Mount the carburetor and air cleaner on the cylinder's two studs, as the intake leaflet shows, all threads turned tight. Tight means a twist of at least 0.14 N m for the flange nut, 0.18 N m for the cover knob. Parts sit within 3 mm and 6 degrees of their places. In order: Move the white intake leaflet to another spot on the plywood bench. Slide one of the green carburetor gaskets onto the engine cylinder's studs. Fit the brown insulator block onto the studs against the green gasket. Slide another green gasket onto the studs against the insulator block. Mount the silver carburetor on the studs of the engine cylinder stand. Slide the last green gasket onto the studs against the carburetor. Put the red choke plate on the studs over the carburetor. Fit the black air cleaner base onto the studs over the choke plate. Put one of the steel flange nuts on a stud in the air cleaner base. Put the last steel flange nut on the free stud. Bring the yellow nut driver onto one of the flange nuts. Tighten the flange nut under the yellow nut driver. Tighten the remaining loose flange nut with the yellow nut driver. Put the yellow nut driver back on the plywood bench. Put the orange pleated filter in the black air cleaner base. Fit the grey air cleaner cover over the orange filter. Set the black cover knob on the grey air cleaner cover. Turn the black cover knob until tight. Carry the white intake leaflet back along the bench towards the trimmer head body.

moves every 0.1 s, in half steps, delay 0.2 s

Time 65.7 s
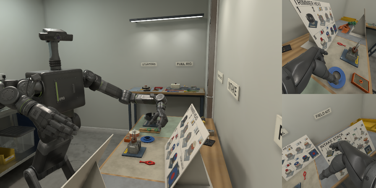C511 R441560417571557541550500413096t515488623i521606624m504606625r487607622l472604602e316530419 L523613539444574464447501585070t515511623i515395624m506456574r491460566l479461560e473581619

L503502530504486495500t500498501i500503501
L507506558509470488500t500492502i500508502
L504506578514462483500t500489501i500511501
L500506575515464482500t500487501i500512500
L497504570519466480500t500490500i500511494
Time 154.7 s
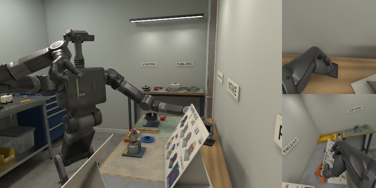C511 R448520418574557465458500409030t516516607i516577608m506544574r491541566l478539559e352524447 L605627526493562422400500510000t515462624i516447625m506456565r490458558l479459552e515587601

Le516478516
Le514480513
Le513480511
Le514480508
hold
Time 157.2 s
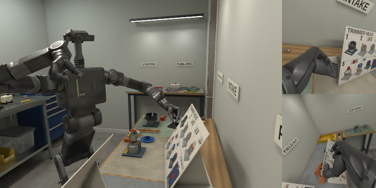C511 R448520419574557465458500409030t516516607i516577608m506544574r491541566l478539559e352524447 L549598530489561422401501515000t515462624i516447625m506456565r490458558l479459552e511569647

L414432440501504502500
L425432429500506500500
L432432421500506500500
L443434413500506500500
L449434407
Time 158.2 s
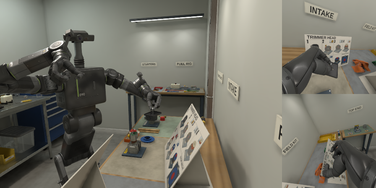C511 R448520418574557465458500409030t516516607i516577608m506544574r491541566l478539559e352524447 L517567491483562423402500522000t515462624i516447625m506456565r490458558l479459552e520579599

hold
hold
hold
hold
hold
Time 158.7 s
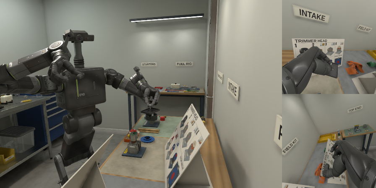C511 R448520418574557465458500409030t516516607i516577608m506544574r491541566l478539559e352524447 L516562483483562423402500522000t515462624i516447625m506456565r490458558l479459552e519577589

hold
L501500502
L502500504
hold
hold
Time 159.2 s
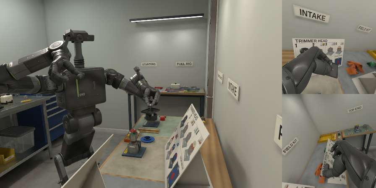C511 R448520418574557465458500409030t516516607i516577608m506544574r491541566l478539559e352524447 L516562483483561423402500522000t515462624i516447625m506456565r490458558l479459552e519577589

hold
hold
B499499503
B495496513
B489491528
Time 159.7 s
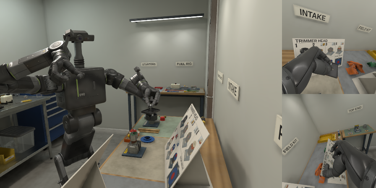C511 R448520418574557465458500409030t516516607i516577608m506544574r491541566l478539559e352524447 L516563484483561423402500522000t515462624i516447625m506456565r490458558l479459552e519577590

B483485544
B478480556
B474477566
B472475573
B471473577
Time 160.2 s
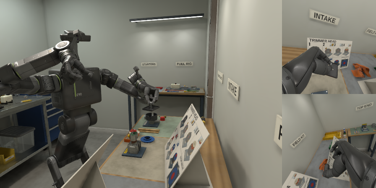C511 R459520428579557478473500404030t516516607i516577608m506544574r491541566l478539559e360524440 L516562503495561421400500506000t515462624i516447625m506456565r490458558l479459552e502577608

B471473577
B471474575
B474477569
B477480560
B482484548
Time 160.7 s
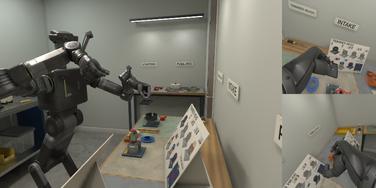C511 R475520446582557499499500400030t516516607i516577608m506544574r491541566l478539559e376524432 L509562533516561423402500480000t515462624i516447625m506456565r490458558l479459552e469577631

B487488535
B493494518
hold
hold
hold
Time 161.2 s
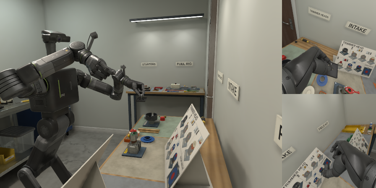C511 R479520454582557508510500400030t516516607i516577608m506544574r491541566l478539559e383524430 L504562545524561425405500469000t515462624i516447625m506456565r490458558l479459552e453577638

hold
hold
hold
hold
hold
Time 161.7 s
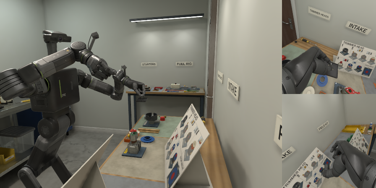C511 R479520454582557508510500400030t516516607i516577608m506544574r491541566l478539559e382524430 L505562545524561425405500469000t515462624i516447625m506456565r490458558l479459552e454577638

hold
L484520479
L468544454500502500500
L454564434500504500500
L454566429500504500500
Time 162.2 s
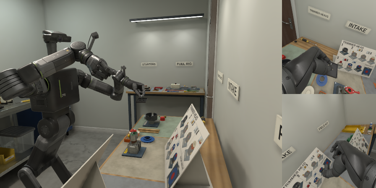C511 R480520454582557508510500400030t516516607i516577608m506544574r491541566l478539559e382524430 L502566541524561425405500470000t515462624i516447625m506456565r490458558l479459552e453580635

L453568427500504500500e485540451
L454568429e485538451
L456564433500504500500e483534452
L464554438e484530454
L477540446
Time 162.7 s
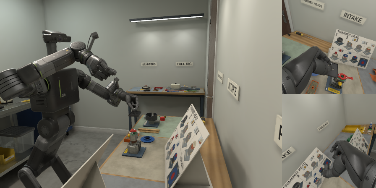C511 R480520454582557508510500400030t516516607i516577608m506544574r491541566l478539559e382524430 L492583524522562424404500472000t515462624i516447625m506456565r490458558l479459552e449589624

L489526456
L496512472
L499502489
hold
hold
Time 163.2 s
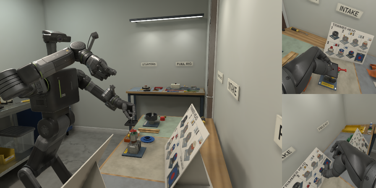C511 R480520454582557508510500400030t516516607i516577608m506544574r491541566l478539559e383524430 L489589514521562424404500473000t515462624i516447625m506456565r490458558l479459552e447592616

hold
hold
hold
hold
L497496504
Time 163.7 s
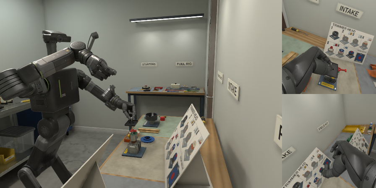C511 R480520454582557508510500400030t516516607i516577608m506544574r491541566l478539559e382524430 L489589515521562424404500473000t515462624i516447625m506456565r490458558l479459552e448592616

hold
hold
L499498503
hold
L503500489499502498500
L509504467499504498500
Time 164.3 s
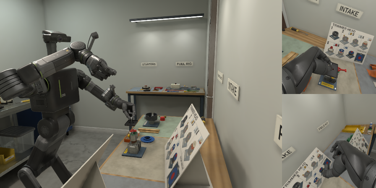C511 R480520454582557508510500400030t516516607i516577608m506544574r491541566l478539559e382524430 L489589515521562424404500473000t515462624i516447625m506456565r490458558l479459552e448592616

L514508451500504500500
L516510450500504500500
L511512462e505492472
L506512478e502496487
L501510493498502501500
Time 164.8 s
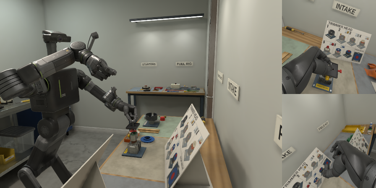C511 R480521454582557508510500400030t516516607i516577608m506544574r491541566l478539559e382524430 L492591505519562424403500476000t515462624i516447625m506456565r490458558l479459552e448591609

hold
hold
L499498503
hold
hold
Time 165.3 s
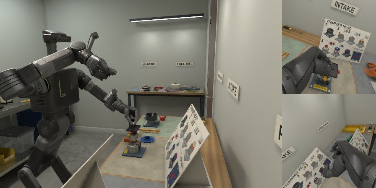C511 R480520454582557508510500400030t516516607i516577608m506544574r491541566l478539559e383524430 L493593504518561423403500477000t515462624i516447625m506456565r490458558l479459552e448591609

hold
L497500504498498501500
L497502504
L496504502
L498504501
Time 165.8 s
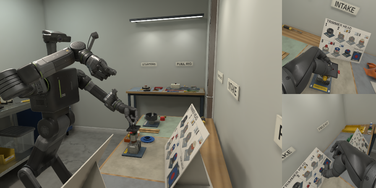C511 R480520454582557508510500400030t516516607i516577608m506544574r491541566l478539559e382524430 L492593504518561423403499476000t515462624i516447625m506456565r490458558l479459552e448592608

L499506503
L499508503
L499508503
L499510503
L497512504t500493498
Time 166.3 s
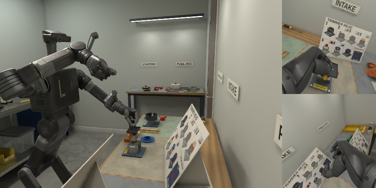C511 R480520454582557508510500400030t516516607i516577608m506544574r491541566l478539559e383524430 L493595504518561423403499476000t515462624i516447625m506456565r490458558l479459552e447592609

hold
hold
L499498503
hold
hold
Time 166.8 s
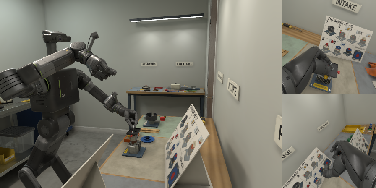C511 R480520454582557508510500400030t516516607i516577608m506544574r491541566l478539559e383524430 L492597504518561423403499476000t514462624i516447625m506456565r490458558l479459552e446593609

Lt500496499i500503499
Lt499500500i500501500
Lt500501500i500499500
Lt500502500i500499500
Lt501502500i500498500
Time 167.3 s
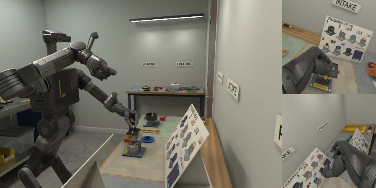C511 R480520454582557508510500400030t516516607i516577608m506544574r491541566l478539559e383524430 L493597504518561423403499476000t514463624i516446626m506456565r490458558l479459552e446593609

Lt500503500i499497500
Lt501508500i499490500m500501503r500501502l500501502
Lt500508500i499489500m500501505r500503503l501502503
Lm500500504r500501506l500501505
Lt500503500m500499504
Lm500499503l500500503
